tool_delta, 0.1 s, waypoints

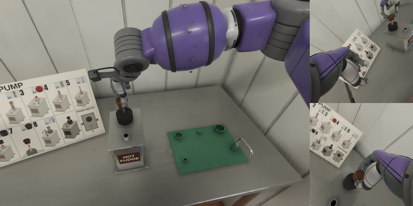R -110 319 382, -1 100 -2, -45 1 89, 31, tips 15 22 124, 24 68 126, 7 68 125, -10 42 56. L -418 282 173, -1 100 0, -12 0 -99, 37, tips 15 -21 125, 24 -73 125, 6 -73 126, -10 -40 66. Base. Head -17 41. Camera 1417, 0 66 75, 100 0 0

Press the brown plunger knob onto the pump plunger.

R500500494500500500487t500500500r500500500 L500500501t500500500r500500500 B500500500 E501500
